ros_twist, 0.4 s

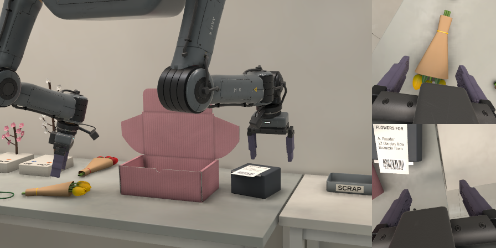R 305 -289 154, 20 0 -98, 1 -100 0, 94. L 216 380 86, -13 24 -96, 89 46 0, 92. Base. Camera -1055 -613 486, 91 39 -17, 39 -92 -3

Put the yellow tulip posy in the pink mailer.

right_twist: {linear: {x: 0.000, y: 0.000, z: 0.000}, angular: {x: 0.00, y: 0.00, z: 0.00}}
right_gripper: {position: 0.094}
left_twist: {linear: {x: 0.003, y: 0.027, z: -0.112}, angular: {x: 0.01, y: 0.00, z: -0.15}}
left_gripper: {position: 0.092}
cmd_vel: {linear: {x: 0.000, y: 0.000}, angular: {z: 0.000}}
